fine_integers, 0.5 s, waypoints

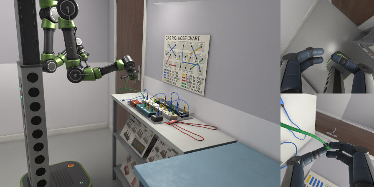R 559 -166 1057, 49 83 -28, -25 43 87, 0, tips 0 -9 129, 12 12 131, -12 3 128. L 358 341 1058, 11 33 -94, 48 -84 -24, 16, tips 0 17 130, 12 -16 131, -12 -16 130. Base. Camera -301 -1566 1334, 54 80 -24, 83 -55 3
55910,-16627,105737,913,21360,14227,0,0,-923,12935,1152,1214,13137,-1152,349,12844,35819,34050,105803,-27449,-6868,-2661,1607,0,1712,12977,1152,-1601,13068,-1151,-1608,13049,0,0,0

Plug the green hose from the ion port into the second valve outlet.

55554,-22443,108418,8989,17379,15969,110,0,-668,12785,1151,431,12645,-1151,281,12839,35826,34074,105790,-27448,-6868,-2660,1614,0,1760,12995,1151,-1551,13108,-1152,-1534,13088,8,-1,0
